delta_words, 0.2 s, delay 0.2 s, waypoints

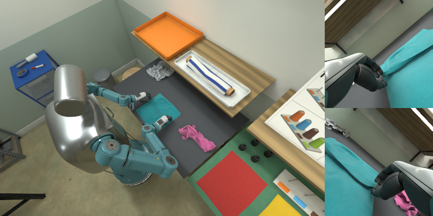R -101 1046 487, 30 90 31, 72 -42 54, 20, tips 15 29 124, 21 64 125, 4 64 125. L -257 1046 694, 38 91 19, -73 42 -55, 20, tips 15 -29 125, 21 -64 125, 4 -63 125. Base. Camera 1073, -11 86 50, 99 13 0

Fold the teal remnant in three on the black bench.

R left 3 up 2 near 3 tipaway 0 close 1t500501500i500499500m500500500 L left 3 up 2 near 1 close 1t500499500i500500500m500500500 B500500500
